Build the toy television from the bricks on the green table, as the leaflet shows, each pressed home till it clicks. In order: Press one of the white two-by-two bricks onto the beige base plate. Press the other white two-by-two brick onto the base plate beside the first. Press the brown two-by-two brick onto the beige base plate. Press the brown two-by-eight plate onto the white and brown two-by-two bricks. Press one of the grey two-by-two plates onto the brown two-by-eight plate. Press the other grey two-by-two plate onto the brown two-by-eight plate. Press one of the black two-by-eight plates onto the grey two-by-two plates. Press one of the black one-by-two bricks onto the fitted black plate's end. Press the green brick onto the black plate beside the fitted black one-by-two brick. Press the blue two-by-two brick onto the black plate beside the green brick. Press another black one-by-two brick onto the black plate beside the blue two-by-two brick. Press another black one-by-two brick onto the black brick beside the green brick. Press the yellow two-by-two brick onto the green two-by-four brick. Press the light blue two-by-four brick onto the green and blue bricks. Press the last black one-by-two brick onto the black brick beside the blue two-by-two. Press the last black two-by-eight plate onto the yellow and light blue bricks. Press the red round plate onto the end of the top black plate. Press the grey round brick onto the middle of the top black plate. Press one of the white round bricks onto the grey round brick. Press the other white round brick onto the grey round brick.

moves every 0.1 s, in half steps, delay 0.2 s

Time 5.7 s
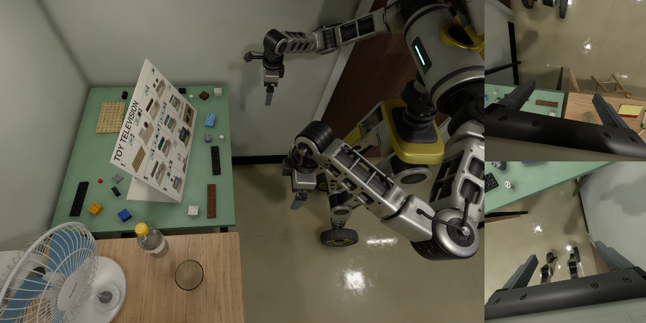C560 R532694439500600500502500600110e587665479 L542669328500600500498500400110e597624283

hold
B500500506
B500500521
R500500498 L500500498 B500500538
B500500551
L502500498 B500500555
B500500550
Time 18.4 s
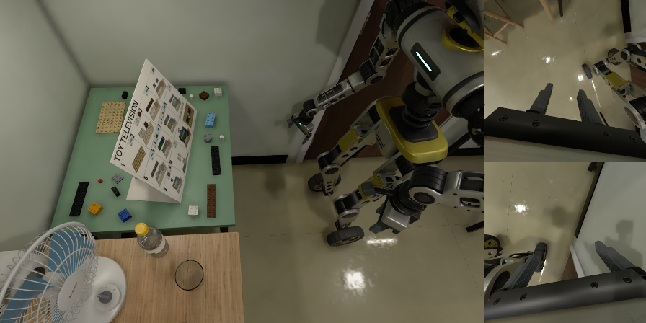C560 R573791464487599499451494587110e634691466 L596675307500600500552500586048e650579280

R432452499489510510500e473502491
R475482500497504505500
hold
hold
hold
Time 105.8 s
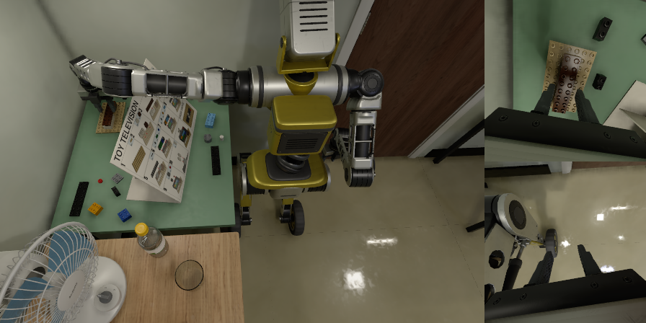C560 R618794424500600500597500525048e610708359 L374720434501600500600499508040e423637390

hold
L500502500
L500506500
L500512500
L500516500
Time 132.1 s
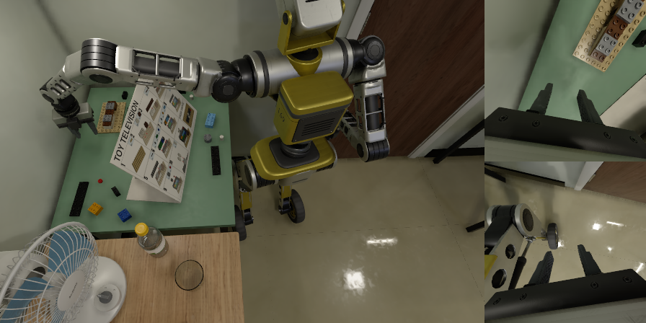C560 R609775441500600500587500549048e617689376 L368712394499600500594501534048e424614377

hold
R501500498 L500500504
hold
hold
hold
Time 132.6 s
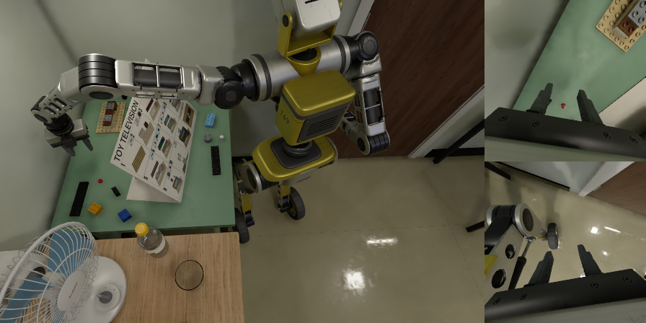C560 R605775445500600500583500556048e619689381 L368712380499600501591501541048e426614367

L500482500
L500466496498502499500
L500460478494510499500
L500468451487518498500
L499490423483522498500
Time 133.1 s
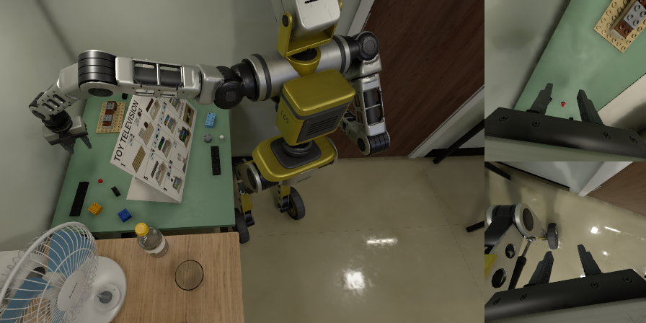C560 R605775445500600500583500556048e619689381 L368708380499600500591501540048e426611368

L496512402481526497500
L496524397482526495500
L497524404482524495500
L499524423484520496500
L499524439488516496500
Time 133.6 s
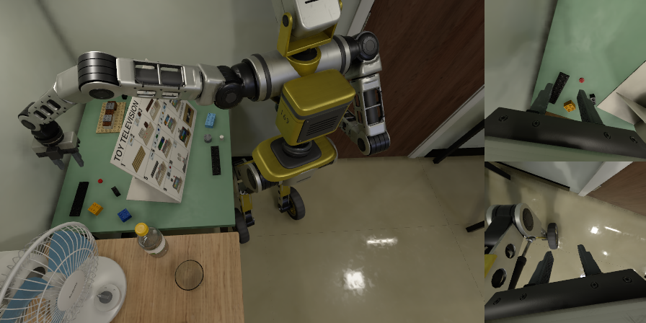C560 R605775445500600500583500556048e619689381 L368707358500599485598503520048e427611364

L499522462492512498500
L500518478494506499500
L500510491496502498500
hold
L500500500
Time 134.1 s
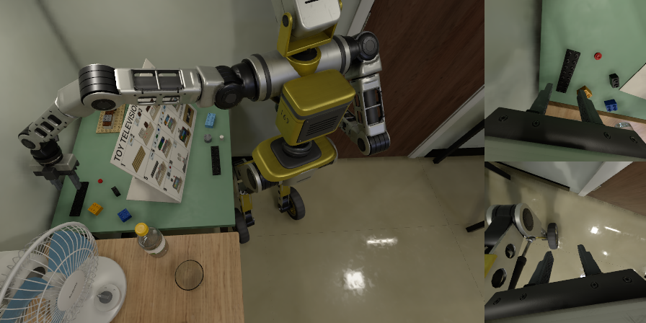C560 R605775445500600500583500556048e619689381 L368713344500597475600501506048e426617362

hold
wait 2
L501512494498504499500
L501526489495506497500
L502530492
L501522498497502501500
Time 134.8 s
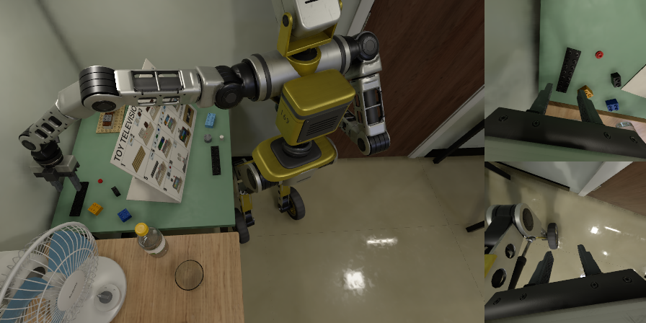C560 R605775445500600500583500556048e619689381 L368715343501597474600500504048e425620362

L500510500
hold
hold
L500500500
hold
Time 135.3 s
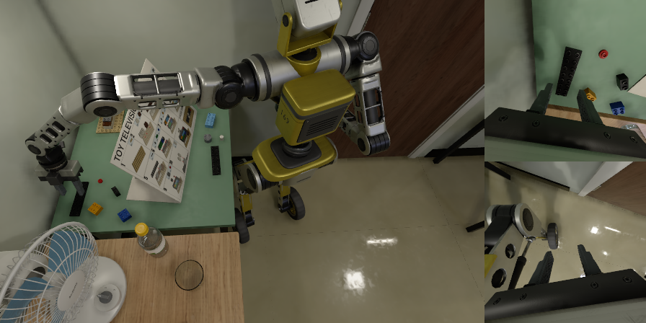C560 R605775445500600500583500556048e619689381 L368719342501596472600500503048e425622362

hold
L499514502
L497530501
L500542500
L500544500
L500536500
L500526500
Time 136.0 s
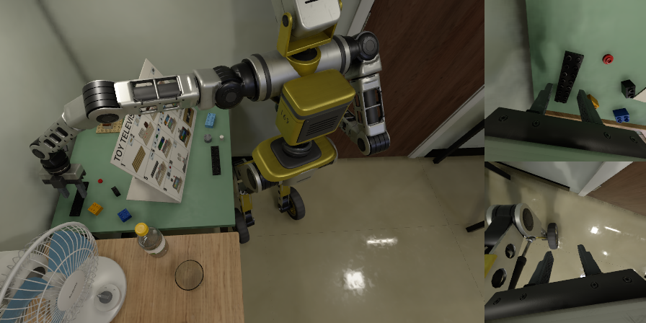C560 R605775445500600500583500556048e619689381 L368727342501596472600500503048e424629361

hold
hold
hold
hold
L500502500501500498460
L500502500501500498460
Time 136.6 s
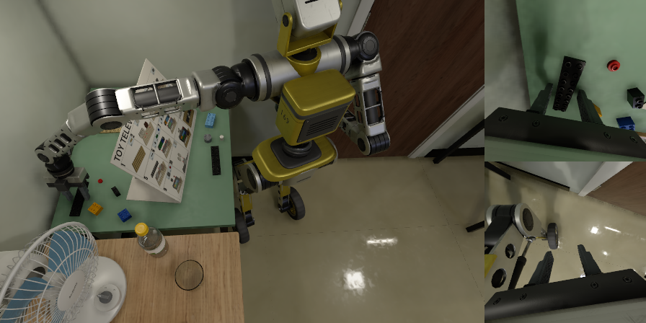C560 R605775445500600500583500556048e619689381 L368730342501596472600500503048e424632360

L500500500500500500463
hold
hold
hold
L499486502
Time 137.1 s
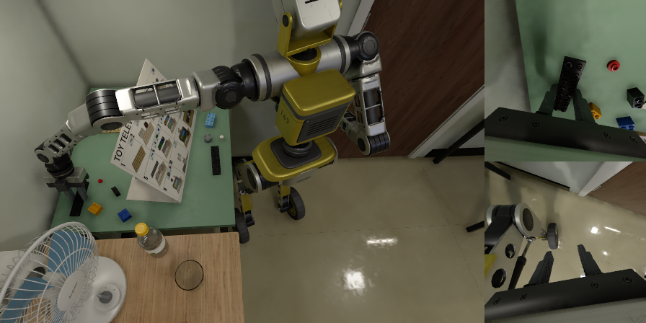C560 R605775445500600500583500556048e619689381 L368730342501596472600500503031e424633360

L499468502
L502452505502490501500
L506444510502476501500
L513442531501464498500
L523446552499458497500
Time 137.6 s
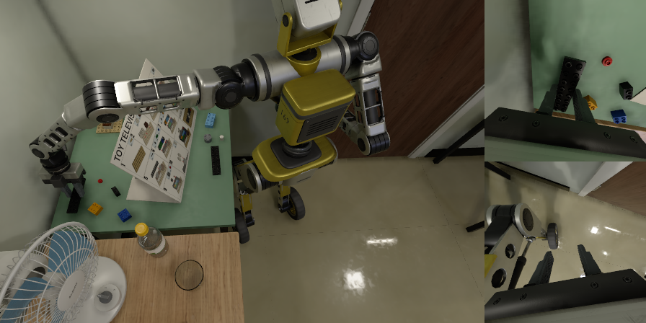C560 R605775445500600500583500556048e619689381 L368722343502596473600500508031e424627361

L524452555499458497500
L519460546501464498500
L514470534501472498500e503474520
L510478525500480500500
L504486513500490500500
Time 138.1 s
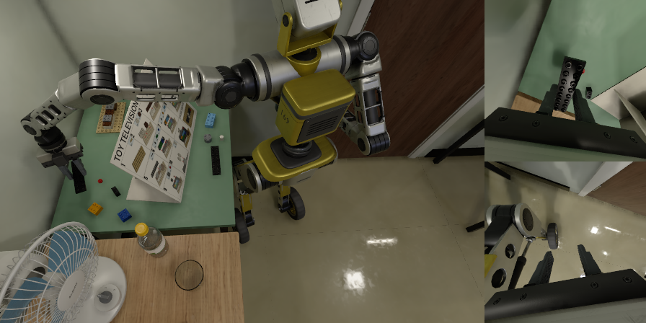C560 R605775445500600500583500556048e619689381 L373709355512596476590499543031e426616365

hold
hold
hold
B500500499
B500500491
B500500477
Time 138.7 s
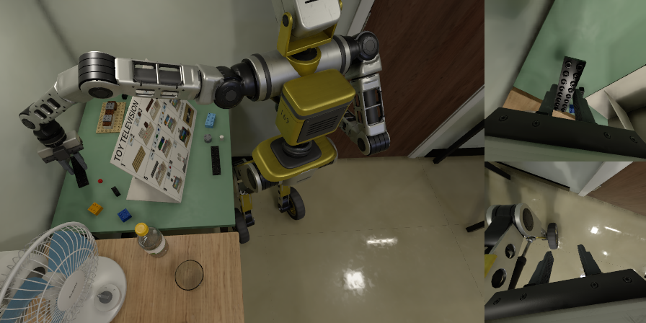C560 R605775445500600500583500556048e619689381 L374707358514596477587499549031e426613368

B500500461
L501500503 B500500448
R501500498 L500500504 B500500438
B500500432
B500500431
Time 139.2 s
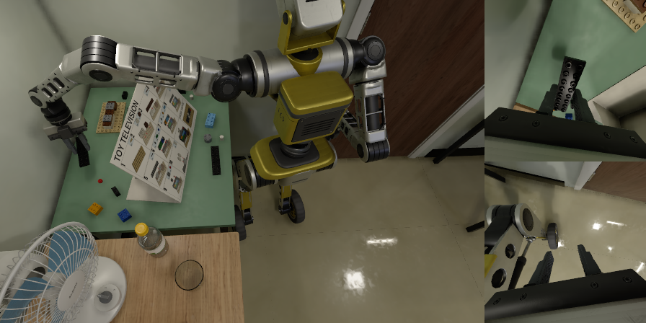C560 R611775437500600500590500544048e617689374 L370707381511596475593499537031e423613381

B500500434
B500500441
B500500452
B500500466
L498500498 B500500481
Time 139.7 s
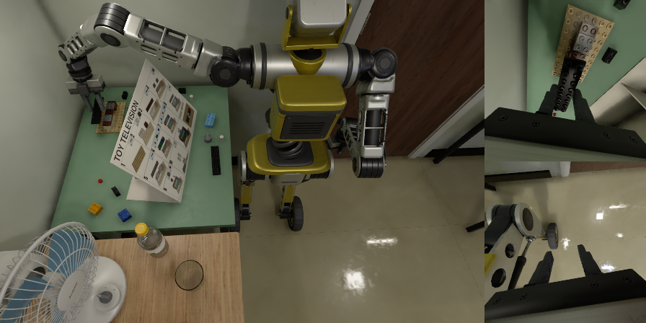C560 R619775421500600500598500521048e609688358 L372707426504596473599499513031e424613414

R500500502 L498500496
hold
hold
L500500500
hold
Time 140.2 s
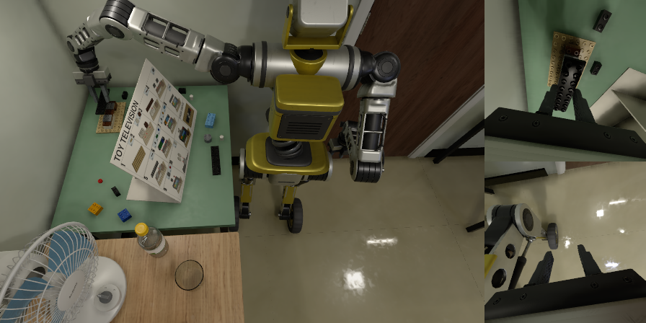C560 R620775418500600500599500516048e606689354 L374707434503596473600499508031e425613422

hold
L500512496
L498526492500498500500
L498536494
L498538498
L500532498
L500522500
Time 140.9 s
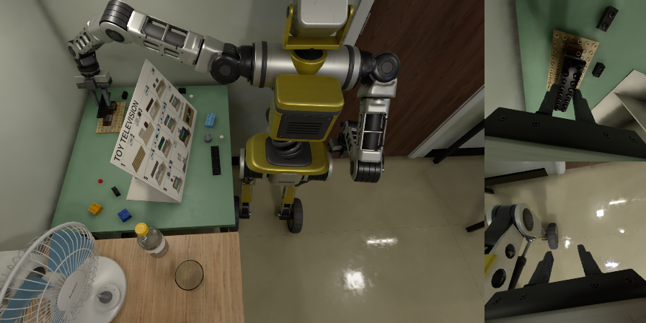C560 R620775418500600500599500516048e606689354 L374712433504596473600499509031e424617421

hold
L500502500
hold
hold
hold
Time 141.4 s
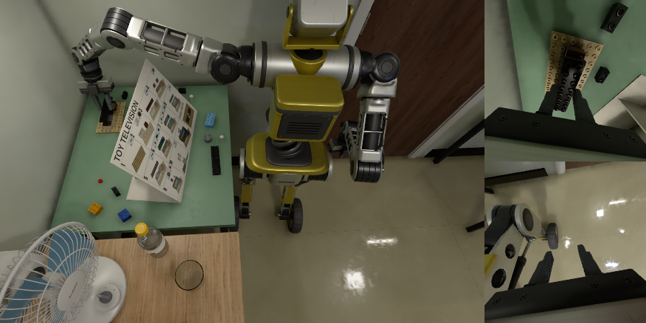C560 R620775418500600500599500516048e606689354 L373717433503596473600499509031e423620421

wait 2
L502506504
L502510506500502500500
L502512504
L500510500
L500508500
L500508500
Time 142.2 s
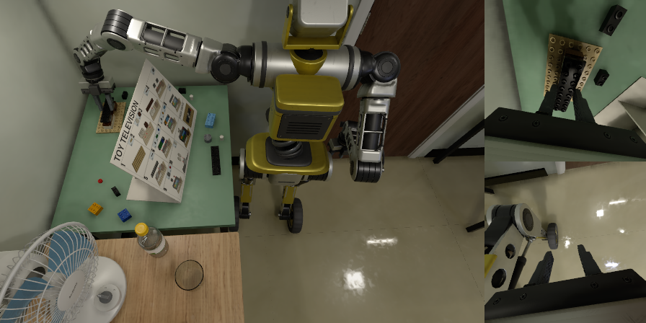C560 R620775418500600500599500516048e606689354 L374719434503596473600499508031e422622421

L502514500
L502522498
L502528498500500498500
L502534496
hold
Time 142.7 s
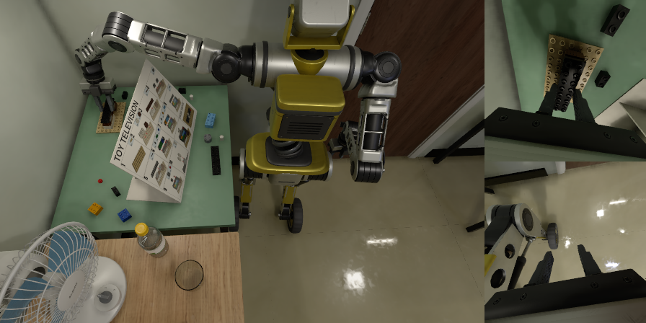C560 R621775418500600500599500516048e606689354 L374719434502596472600500508031e422623421

L502532496
L502524498
L502516498
L502514498
hold
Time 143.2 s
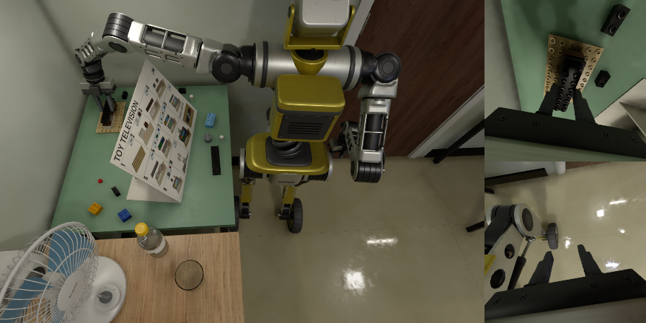C560 R621775418500600500599500516048e606689354 L374719434503596472600499508031e422624421

hold
L502504498
L502496498
L500494500
L500494502
hold
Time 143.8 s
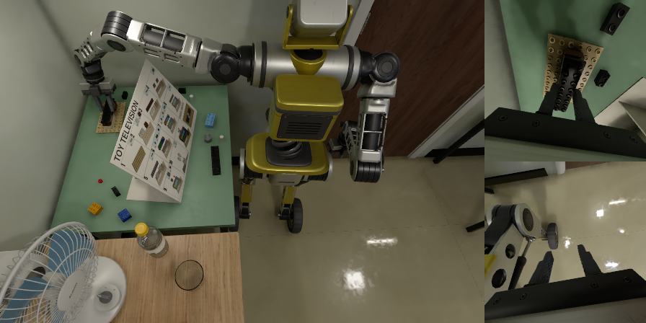C560 R620774418500600500599500516048e606689354 L374719433504596473600499508031e422623421

L500502500
L500504500
L500508500
L500514500500500498500
L500520500
L500526498
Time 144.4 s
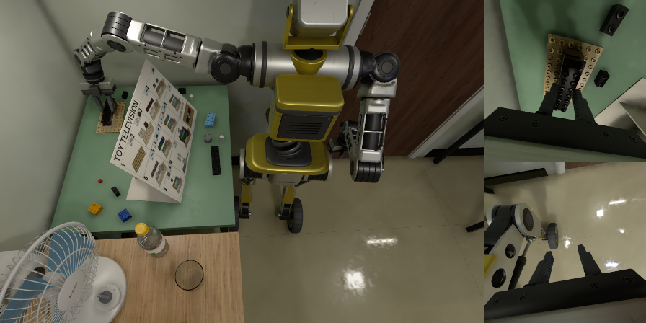C560 R620774418500600500599500516048e606689354 L374720434504596473600499508031e422623421

L500530498
L500532498
L500524498
L500516498
L500508500
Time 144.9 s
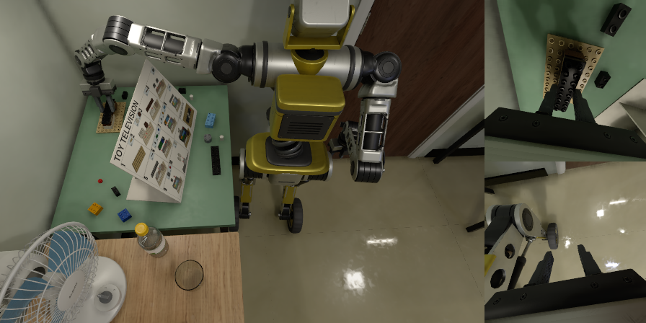C560 R621775418500600500599500516048e606689354 L374721434504596472600498508031e422626420

L500506500
hold
hold
L500500500500500500500
hold
hold
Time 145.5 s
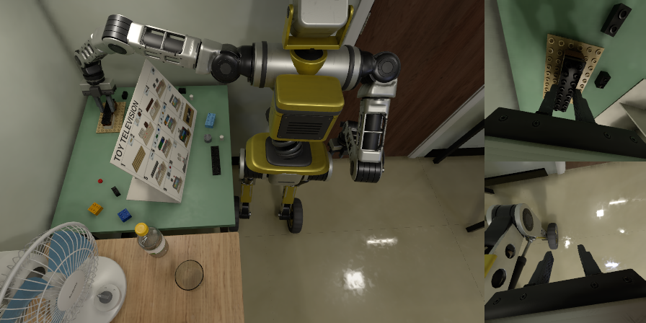C560 R620775418500600500599500516048e606689354 L374721434504596472600498508031e422625421

hold
L500502500500500500517
hold
L500500500
hold
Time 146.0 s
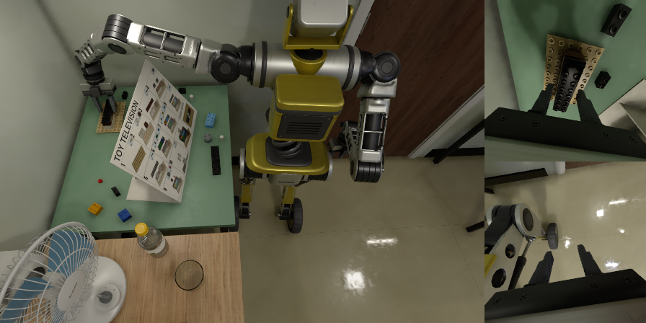C560 R620774418500600500599500516048e606689354 L374721434504596472600498508048e422625421

L500494500
L500482500502500500500
L502474498502492500500
L504474498498476500500
L510480502496460500500
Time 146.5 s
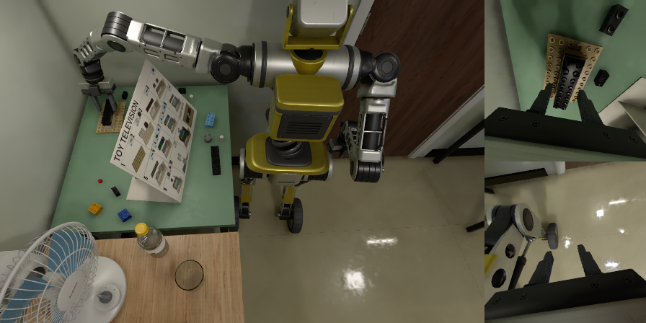C560 R620774418500600500599500516048e606689354 L374718434504596473600498509048e422623421

L514482507494450500500
L520484507494444502500
L522490509494444502500
L523492513496444502500
L523494515496444504500
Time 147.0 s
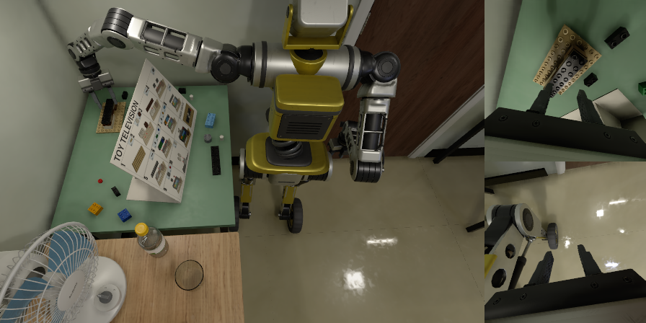C560 R620775418500600500599500516048e606689354 L378713435516595473584500554048e423621422

L523496517494444504500
L521498519494444504500
L519498521496444504500
L517498521496444506500
L515500523494444506500
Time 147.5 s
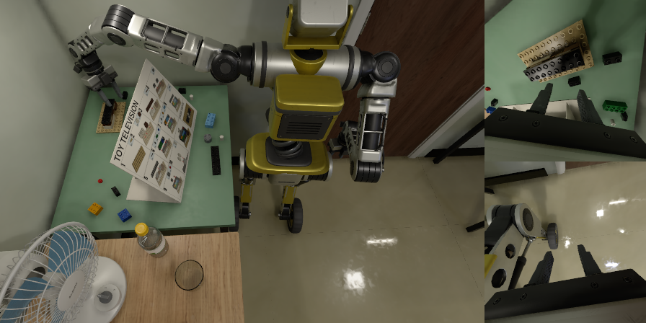C560 R620774418500600500599500516048e606689354 L384712439525595480550506587048e423620423

L513500525494444506500
L511500526496444506500e505490514
L507500526496444508500
L505500526494444508500
L503500526494444508500
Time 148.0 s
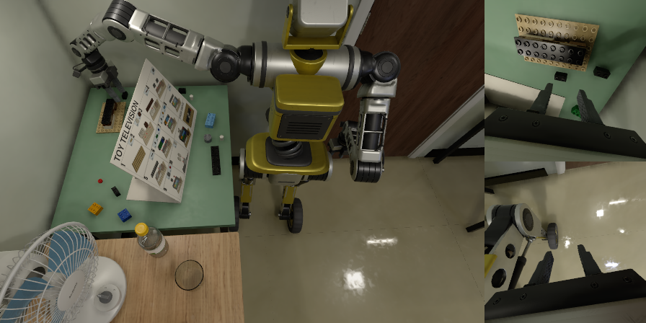C560 R620774418500600500599500516048e606689354 L387711446528595489498511599048e424617426

L501500528496446510500
L497502528496446510500
L495502526494444510500
L493502526494444510500
L491502526495446512500
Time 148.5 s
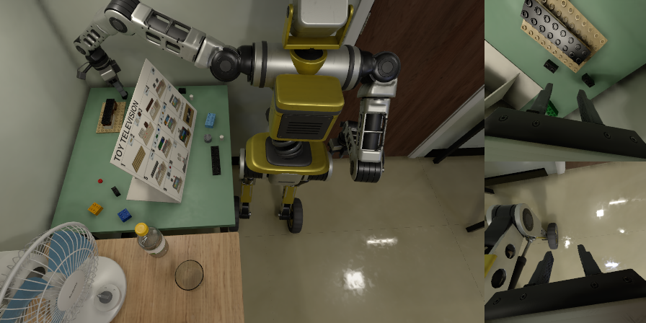C560 R620775418500600500599500516048e606689354 L387712454523597498448514584048e426615429

L489502524495446512500
L487506521493446512500
L485510521493446514500
L485512519495446514500
L489514514495450514500
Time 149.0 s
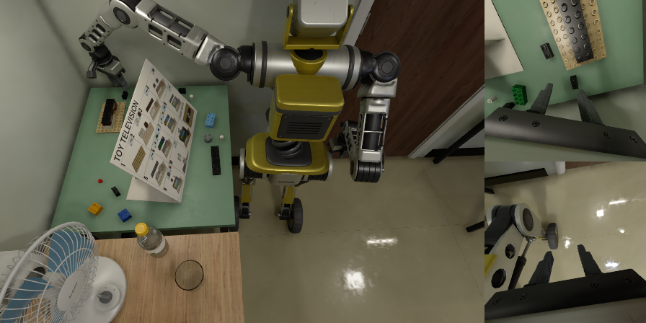C560 R620775418500600500599500516048e606689354 L384713460512599502412510546048e429613435

L492516508495456512500
L494514504498466508500
L496512502498478506500
L498514500498490504500
L500514500
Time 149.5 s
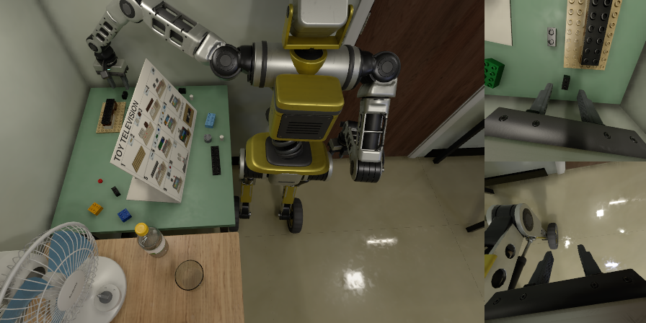C560 R620775418500600500599500516048e606689354 L382717463501600501400501507048e431614442

hold
L500502500
hold
hold
L500514502500500500484
L500528504
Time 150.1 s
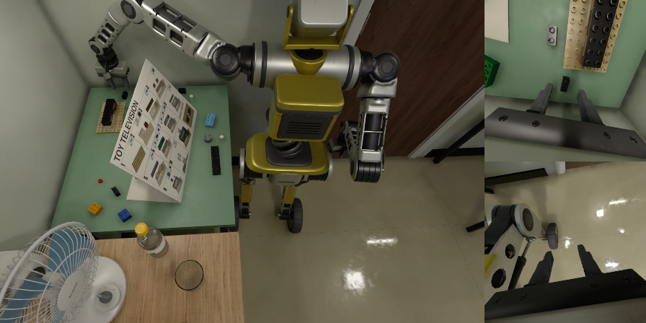C560 R620775418500600500599500516048e606689354 L381719463500600500400500504048e431616443

L500538504
L500540502
L500532500e488526489
L500522500e489516484
L500510500e494508492
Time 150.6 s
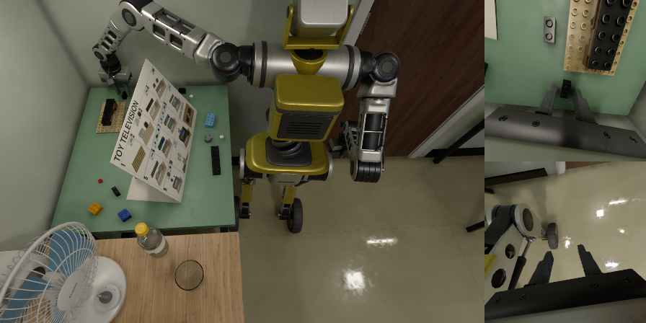C560 R620775418500600500599500516048e606689354 L382727463500600500400500504032e430622444

Le498502498
hold
L500500500
L500502500500500500468
hold
hold
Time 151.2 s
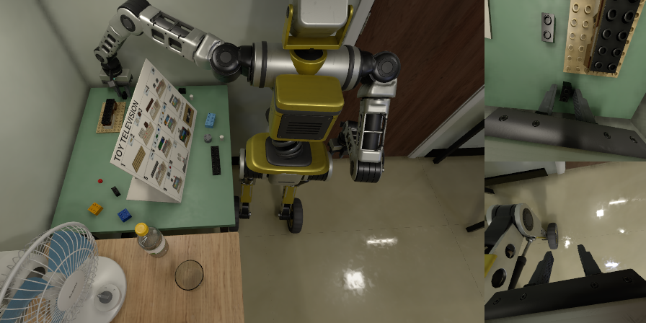C560 R620775418500600500599500516048e606689354 L382729463500600500400500504032e429624442

hold
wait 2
L500482500
L500464500500504500500
L500448498502516500500
L499442488500530500500
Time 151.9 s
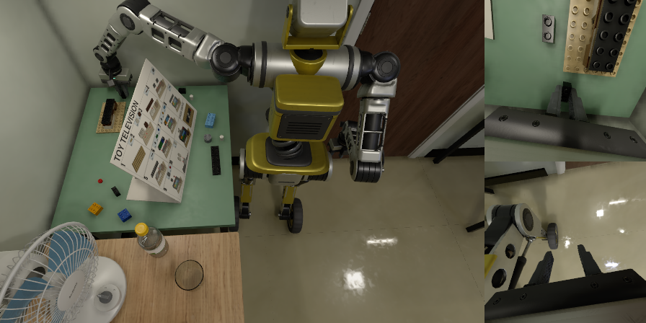C560 R620774418500600500599500516048e606689354 L381727464500600500400500504015e429623442

L495436474500546500500
L494436458498556498500
L492442444500558498500
L489452433500558500500
L487464425500558500500
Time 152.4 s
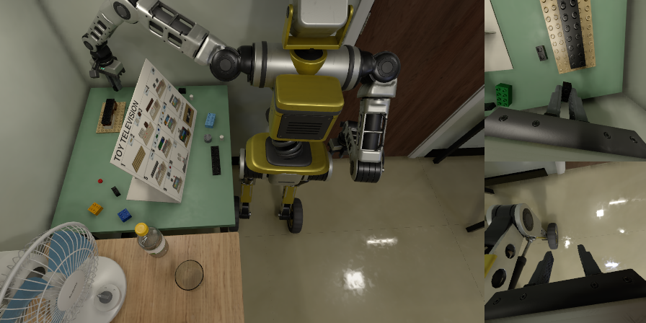C560 R620775418500600500599500516048e606689354 L380710456500600500409500542015e430610435

L487474421498560500500
L488484417500560500500
L488490417500560500500
L487504419500558500500
L487518425498556500500
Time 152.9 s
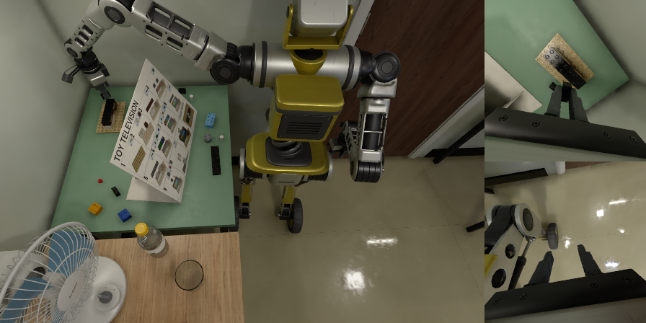C560 R620775418500600500599500516048e606689354 L377702435500600501445500583015e430601419

L490532444498550500500
L493540468500542500500
L497542486500528500500
L498538496500514500500
L500530498
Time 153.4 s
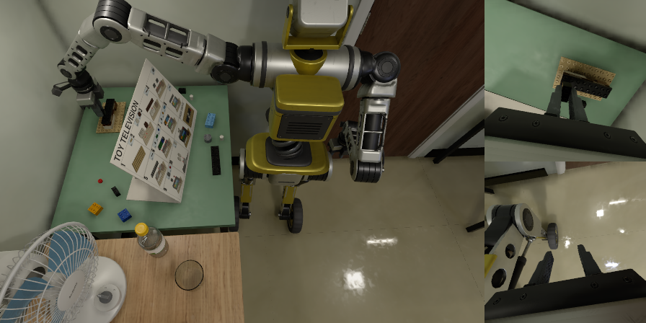C560 R620775418500600500599500516048e606689354 L375710420501600500488500599015e427606408

L500524500500502502500
L500512500
L500504500500500500500
L500500500
hold
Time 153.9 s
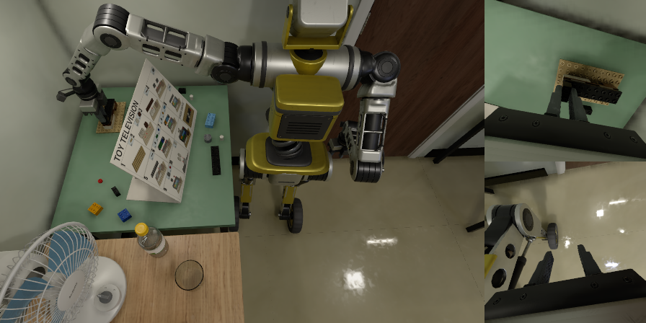C560 R620775418500600500599500516048e606689354 L375716420500600500492500600015e425610408

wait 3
L500502500
L500504500
L500506500
L500508500
L500510500
L500512500
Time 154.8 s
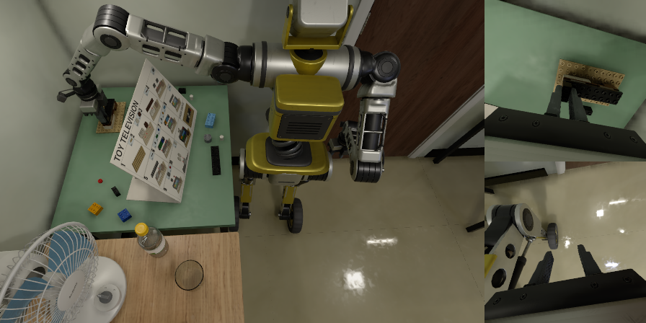C560 R620775418500600500599500516048e606689354 L375717420500600500492500600015e425611408

L500514500
L500514500500500498500
hold
hold
L500506500
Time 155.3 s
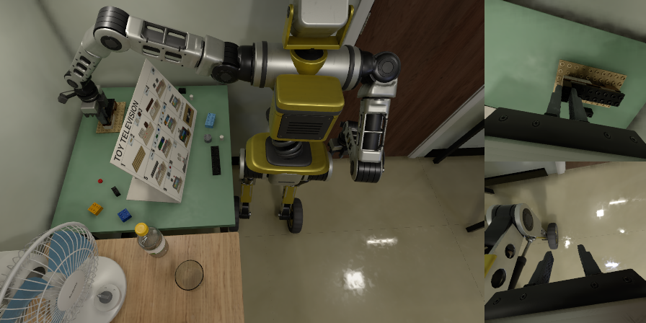C560 R621775418500600500599500516048e606689354 L375718420500600500492500600015e424613408

L500500500
L500500500500500500500
hold
hold
hold
L500500500500500500540
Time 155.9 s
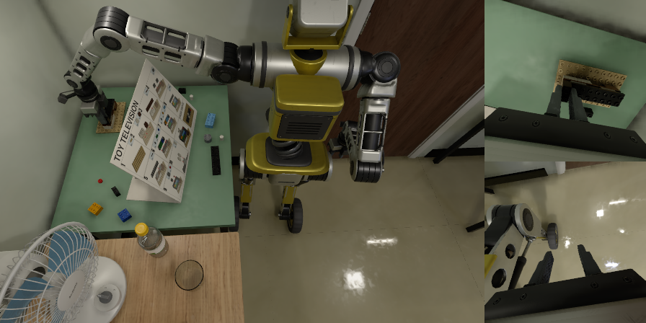C560 R620775418500600500599500516048e606689354 L375718420500600500492500600015e424612408

L500500500500500500540
L500500500500500500540
L500500500500500500525
hold
hold
L500492500
